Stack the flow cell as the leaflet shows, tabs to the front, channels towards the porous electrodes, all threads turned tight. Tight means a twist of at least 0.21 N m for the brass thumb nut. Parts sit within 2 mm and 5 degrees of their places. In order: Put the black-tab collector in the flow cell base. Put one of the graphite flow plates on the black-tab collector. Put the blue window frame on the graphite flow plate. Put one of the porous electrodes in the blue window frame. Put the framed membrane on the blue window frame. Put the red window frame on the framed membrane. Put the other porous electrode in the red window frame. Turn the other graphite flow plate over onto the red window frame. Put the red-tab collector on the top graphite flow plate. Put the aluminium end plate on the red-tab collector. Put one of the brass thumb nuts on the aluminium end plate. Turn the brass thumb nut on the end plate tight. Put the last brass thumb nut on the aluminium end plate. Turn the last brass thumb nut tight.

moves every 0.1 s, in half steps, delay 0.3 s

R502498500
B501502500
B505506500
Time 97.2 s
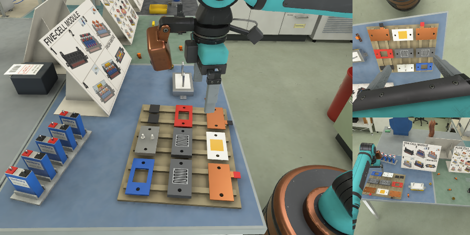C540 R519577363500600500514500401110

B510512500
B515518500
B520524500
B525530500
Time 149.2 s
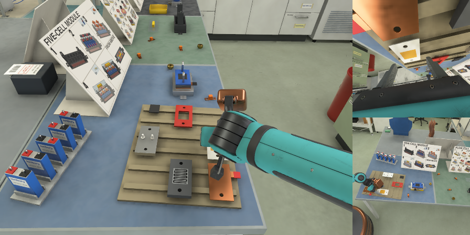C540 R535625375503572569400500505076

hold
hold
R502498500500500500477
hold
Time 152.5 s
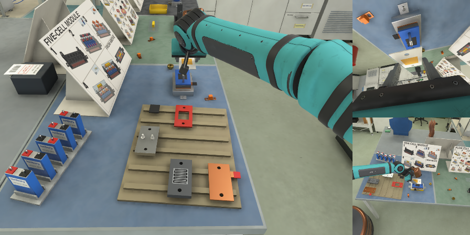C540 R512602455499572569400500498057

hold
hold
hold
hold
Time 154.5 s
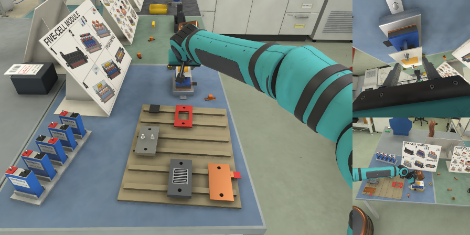C540 R511613459498572569400500497057

R502510498
R502510498
R502510498
R502510498
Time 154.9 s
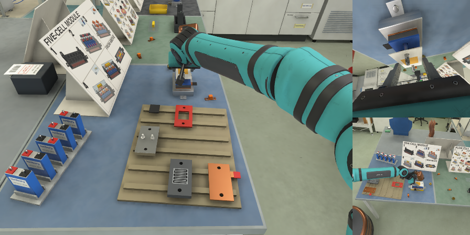C540 R511615459498572570400500497057

R502510498
R502510498
R502510498
R500508498
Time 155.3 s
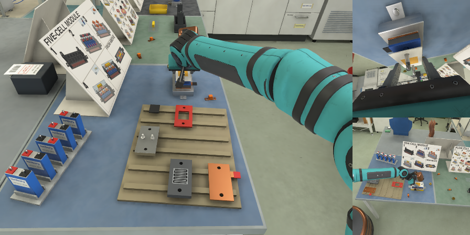C540 R511618459498572569400500497057

hold
hold
hold
R502498498500500500511
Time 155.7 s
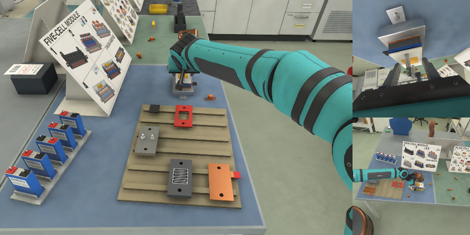C540 R511620459498572570400500497057

hold
hold
hold
hold
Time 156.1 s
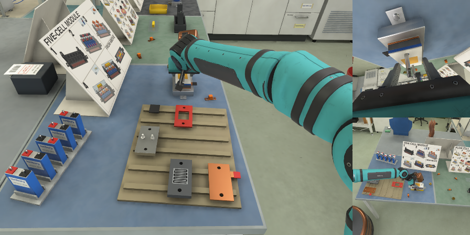C540 R511620459498572570400500497068

hold
hold
R502496498
R504494499
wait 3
R501480496
R501462492500500500503
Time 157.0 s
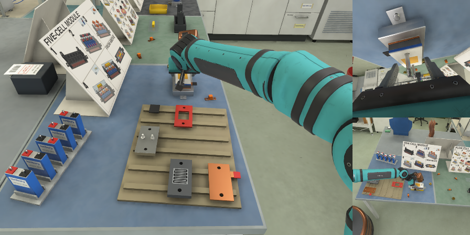C540 R511620459498572570400500497068

R503444476
R503440454502502500504
R502450423
R501462398502504500500
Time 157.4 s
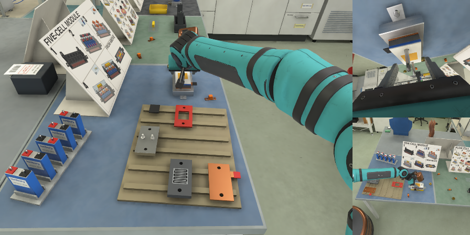C540 R511615458498572569400500497071

R502476382502504500500
R501484376502506500500
R503492376502506500500
R503498376500506500500
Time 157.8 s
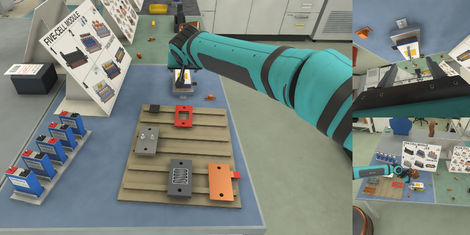C540 R511608445499571570400500499074

R503506378500504500500
R502512380500504500500
R502522393502504500500
R502530413500504500500
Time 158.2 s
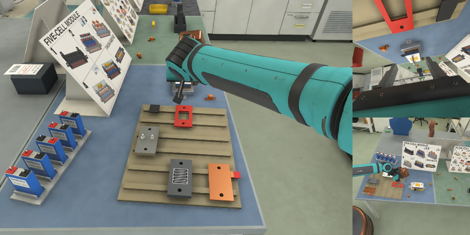C540 R511608423502570571400500502074

R502536447500504500500
R504534480
R502524498
hold
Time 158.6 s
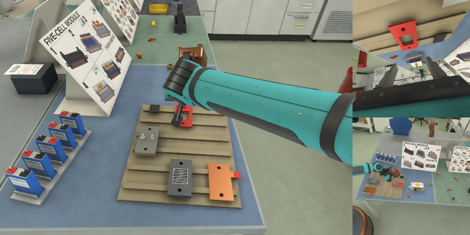C540 R511613405503569572400500505074

hold
hold
hold
R501514506
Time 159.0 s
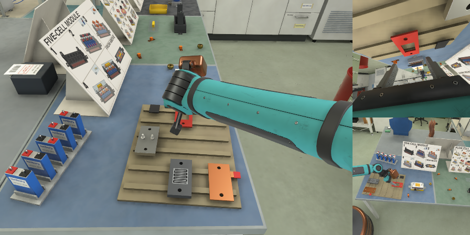C540 R511616405504569572400500505074

R502532513
R501544515
R502542511
R501536504
R502532500
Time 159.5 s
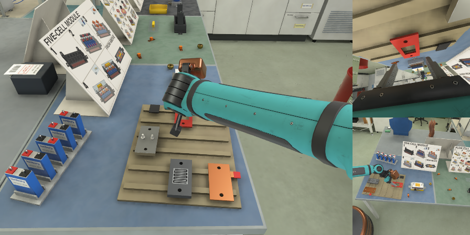C540 R511621407504570572400500505074

R502522498
hold
hold
hold
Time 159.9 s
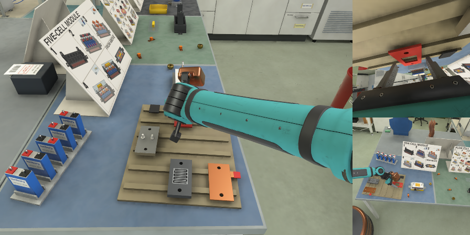C540 R511627407504569572400500505074

R502496498500500500477
hold
hold
hold
hold
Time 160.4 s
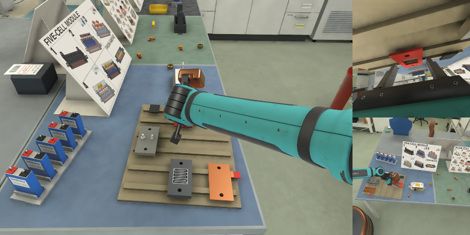C540 R511627407504569572400500505060

R500496498500500500493
R500496498500500500504
hold
hold
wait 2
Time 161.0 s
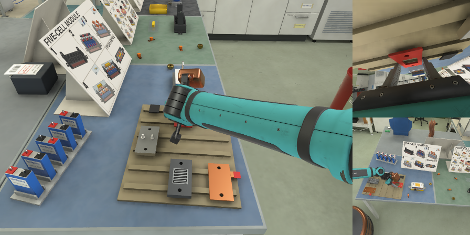C540 R511627407504570572400500505057

R502478500
R504458503
R503434515
R502422531500498500500
R501414557
R501414580502496500500
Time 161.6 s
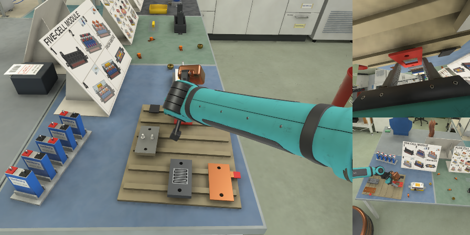C540 R511622408504570572400500505057

R502418598502496500500
R504424607502494500500
R503440615502494500500
R503456621502494500500
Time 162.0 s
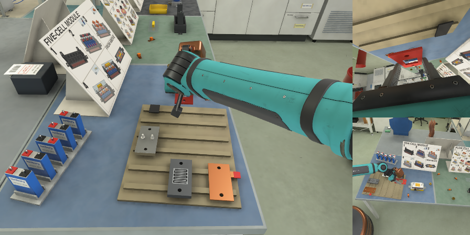C540 R511607420503570572400500503057

R501478624502494500500
R503498623
R502518604502496500500
R503530582502496500500
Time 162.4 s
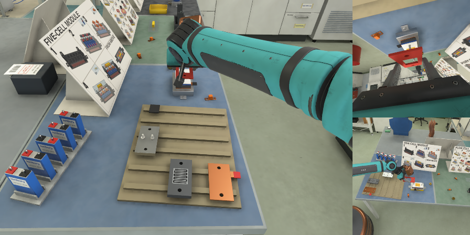C540 R511599441500570571400500500057

R503534549
R503534525
R503522507
hold
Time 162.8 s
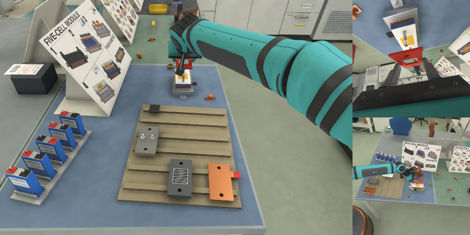C540 R511604458498570572400501497057

hold
hold
hold
R502498498
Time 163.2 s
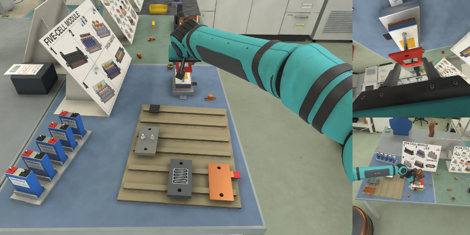C540 R511607459498569572400500497057

R502500498
R502504498
R502508498
R502510498
R502510498
R502508498
R502508498
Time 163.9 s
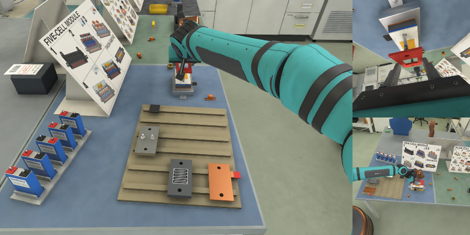C540 R511609459498569572400500497057

R502508498
R502510498
R502510498
R502510498
